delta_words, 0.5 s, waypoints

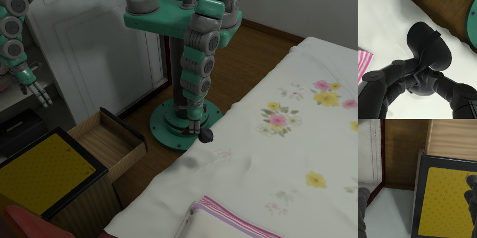R -623 725 853, 0 100 0, 85 1 -53, 126, tips 0 -75 146, 12 74 147, -12 74 147. L 34 823 744, 0 100 0, 15 0 99, 0, tips 0 11 146, 12 -6 147, -12 -6 146. Camera 1037, -3 72 70, 100 4 0

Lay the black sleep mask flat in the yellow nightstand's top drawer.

R right 0 L left 191 down 4 away 20 cw 16t500488495i500509496m500508496
